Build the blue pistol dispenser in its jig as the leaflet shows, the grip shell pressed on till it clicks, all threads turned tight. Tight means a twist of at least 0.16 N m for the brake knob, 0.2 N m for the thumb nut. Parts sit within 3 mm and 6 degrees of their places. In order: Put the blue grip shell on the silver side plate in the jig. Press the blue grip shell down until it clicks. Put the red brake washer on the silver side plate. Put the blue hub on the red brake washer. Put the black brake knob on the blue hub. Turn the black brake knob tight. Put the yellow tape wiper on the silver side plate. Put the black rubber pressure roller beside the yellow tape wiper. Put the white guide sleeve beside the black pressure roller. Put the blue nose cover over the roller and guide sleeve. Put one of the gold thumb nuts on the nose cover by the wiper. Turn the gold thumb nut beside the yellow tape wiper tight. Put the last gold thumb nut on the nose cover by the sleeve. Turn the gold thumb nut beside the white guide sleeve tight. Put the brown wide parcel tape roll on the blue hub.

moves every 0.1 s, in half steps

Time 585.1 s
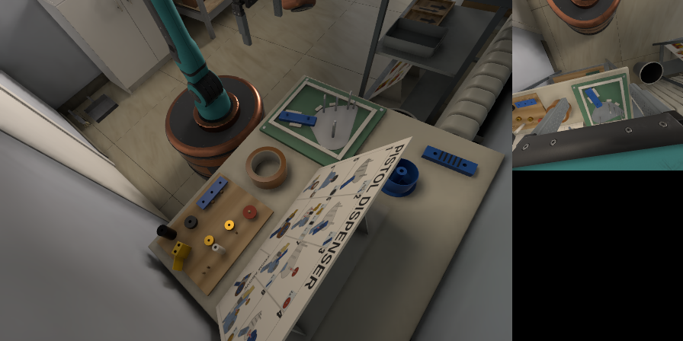C560 R487593399500600500563500577110

R498498502
R509502494500500498500
R523506483497500496500
R548514466495500493500
R574522449492498489500
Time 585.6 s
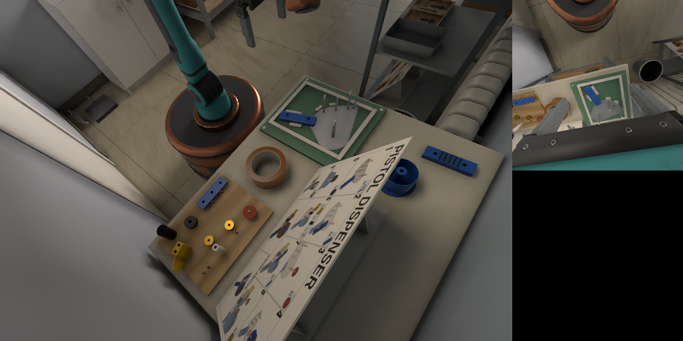C560 R490594397502600499563500577110

R593528435489498486500
R606534427487498484500
R612536424486498482500
R615536423486498482460
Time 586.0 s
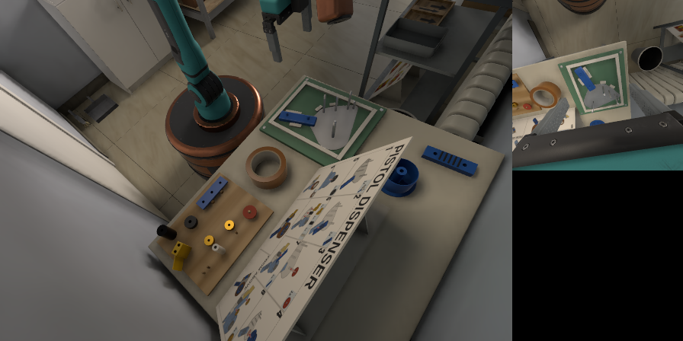C560 R506599386509599493563500578110

R615536421486498482460
R615536421484498483460
R615534419484498481468
R615534421484498481500
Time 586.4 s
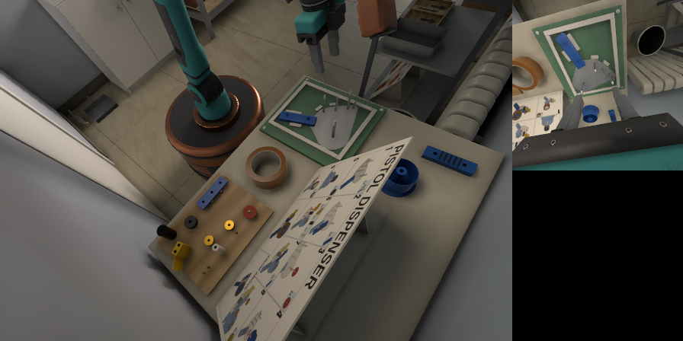C560 R525605373519597486562500579050

R615534421486498480500
R615534421486498482500
R615534421486498482500
R615534421486496482500
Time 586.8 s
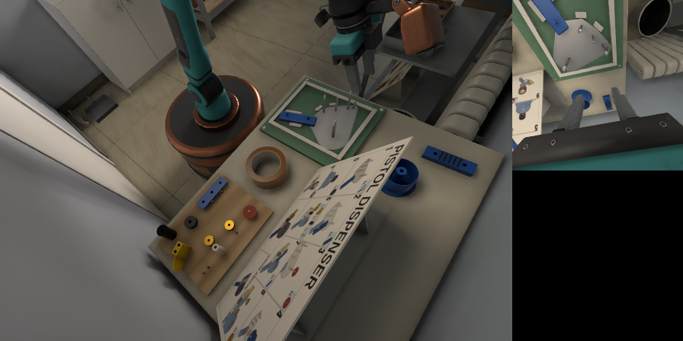C560 R544611360528594479561499580050

R615534421484496483500
R615532421484498481500
R615532421484498481500
R615532419486498480500
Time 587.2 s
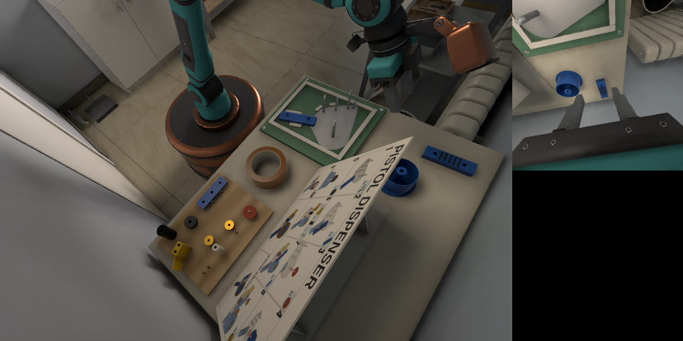C560 R563617348537589473559500580050

R613536421486498482500
R609544422486498482500
R597558432487498484500
R579574444
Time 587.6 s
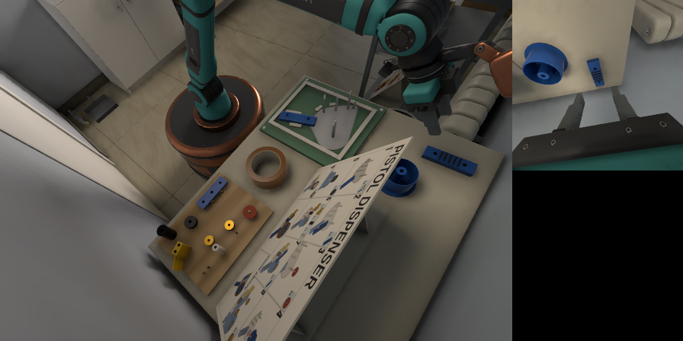C560 R581624335545583467558500581050

R556578461
R536568475
R518546486
R507524495
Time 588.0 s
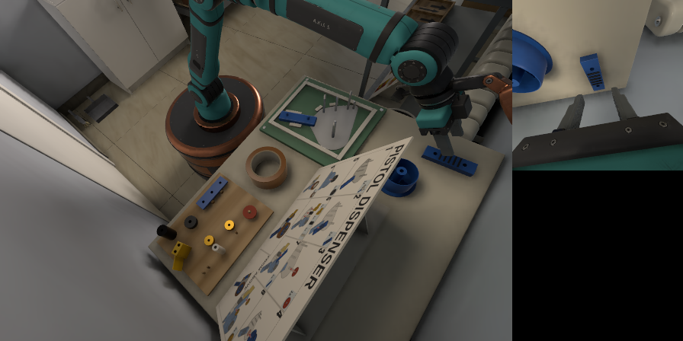C560 R589636330547581466558500581050

hold
hold
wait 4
R496494503
hold
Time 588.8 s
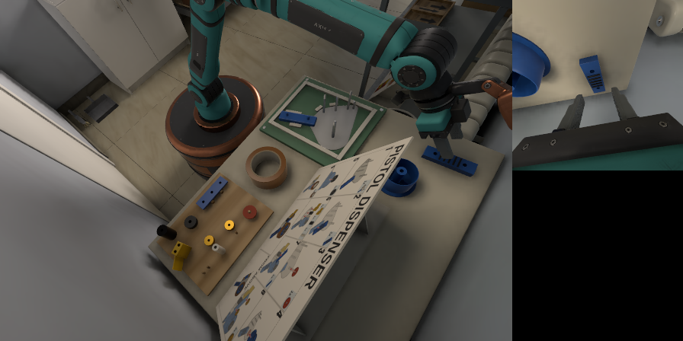C560 R589637330548581466558500581050

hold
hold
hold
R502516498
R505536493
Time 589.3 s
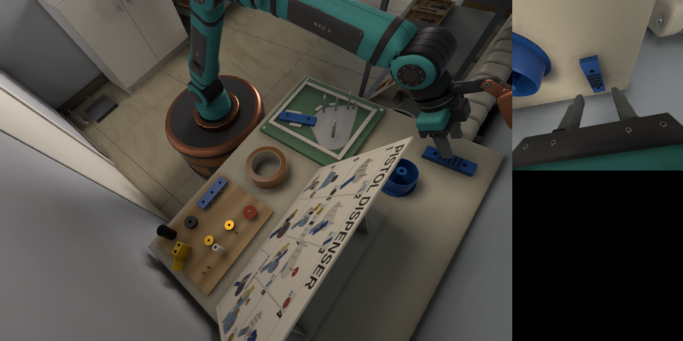C560 R589637330548581466558500581050

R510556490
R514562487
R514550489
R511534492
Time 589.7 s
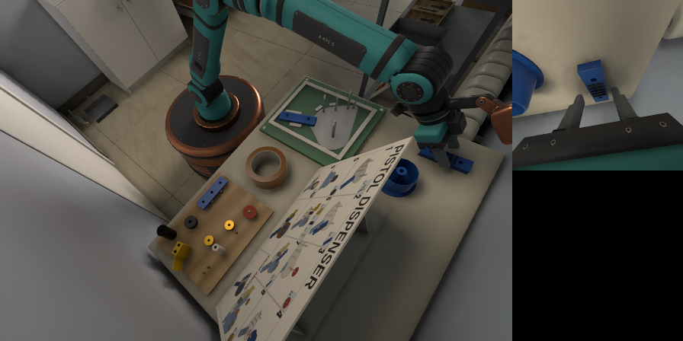C560 R591647328548581466558500581050

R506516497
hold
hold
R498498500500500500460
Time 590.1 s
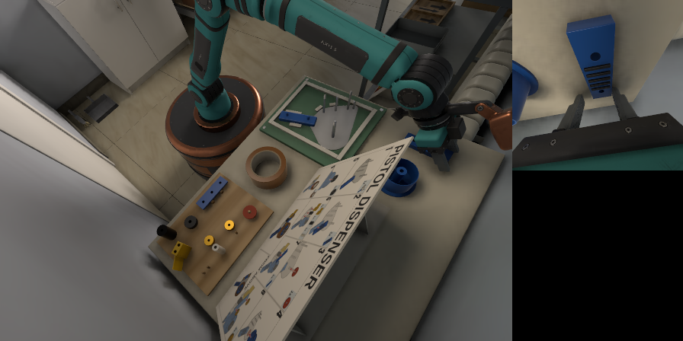C560 R592649327548581466558500581050

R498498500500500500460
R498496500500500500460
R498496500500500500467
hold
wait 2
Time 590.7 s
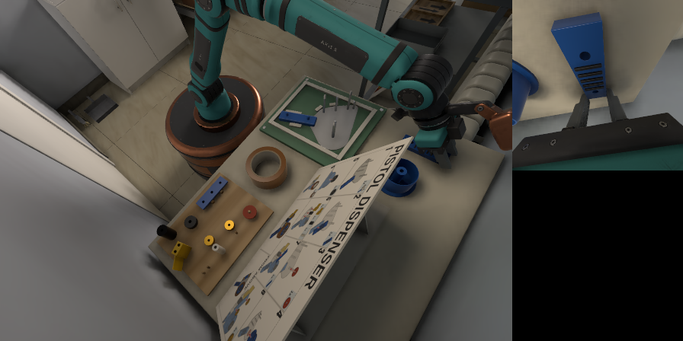C560 R592649327548581466558500581031

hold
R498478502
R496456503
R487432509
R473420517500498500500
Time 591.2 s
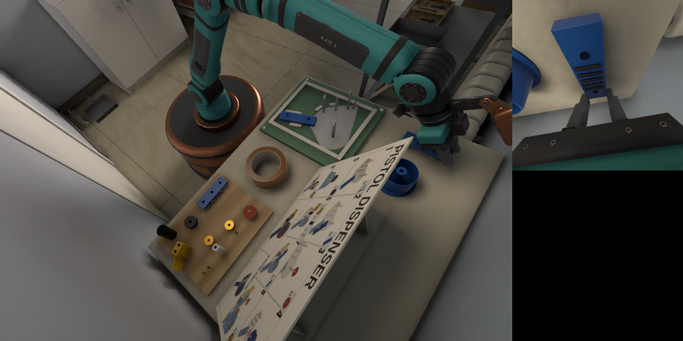C560 R592644328548581466558500581031

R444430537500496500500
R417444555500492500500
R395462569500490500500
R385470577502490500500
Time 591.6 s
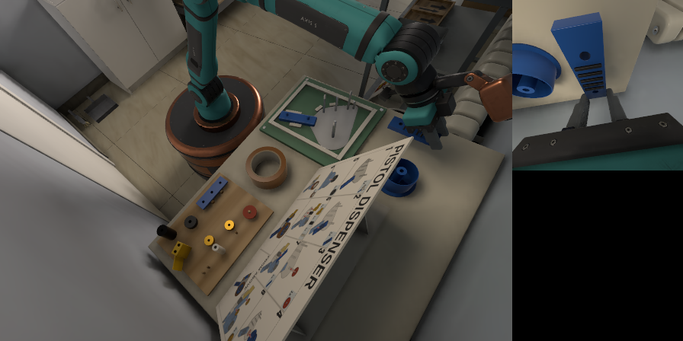C560 R581635335549581467555500583031

R381474578502490500500
R379476578502490500500
R376476575500488502500
R376476573500488502500
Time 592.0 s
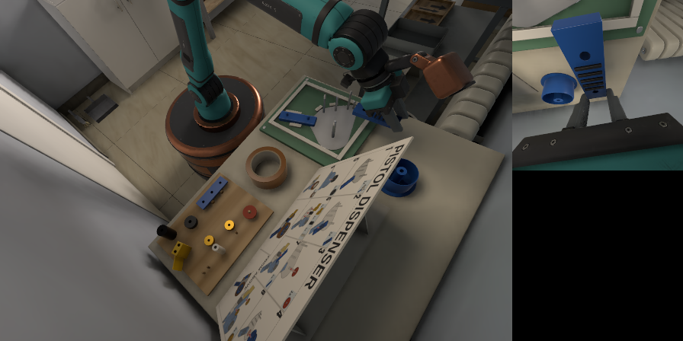C560 R562631347551580470550500586031

R372474567500488502500
R372474565500490502500
R369474560500490502500
R366476556500490502500
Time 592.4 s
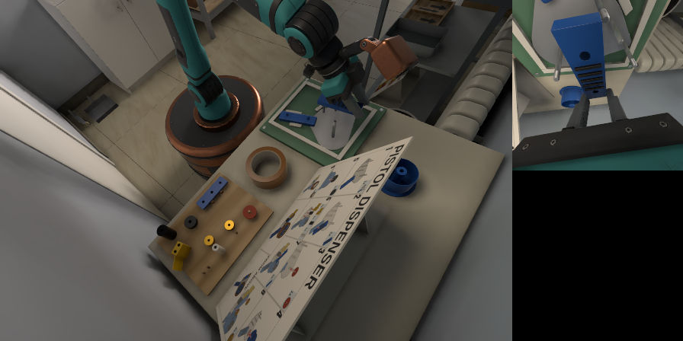C560 R541627357553581473545501589031

R365476552502488500500
R365478550500488500500
R369486548500488502500
R377498546500490502500
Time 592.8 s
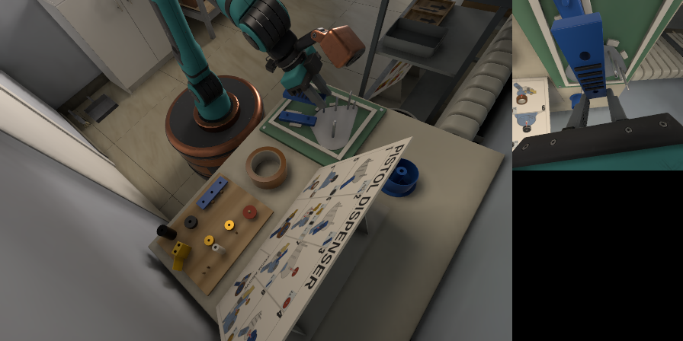C560 R519624365555580477539500592031

R397528538
R422554529
R452566517500498502500
R475560509
